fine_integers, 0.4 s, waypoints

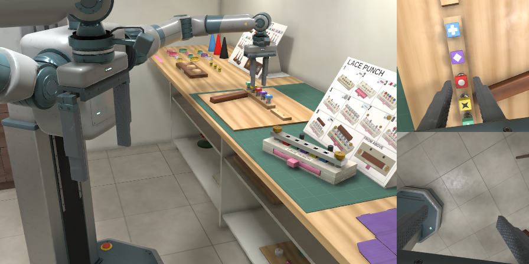R 400 -449 1073, 0 0 -100, 0 -100 0, 128. L 411 717 885, 0 0 -100, -79 -61 0, 40. Base. Camera 774 -987 1382, -32 86 -39, 94 35 0
39982,-44926,107253,-31407,-8,35,12800,41115,71695,88508,-28200,13817,-45,3996,0,0,0

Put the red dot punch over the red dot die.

39969,-44919,107259,-31401,-8,20,12800,41313,71868,86154,-28266,13703,-33,3996,2,0,1
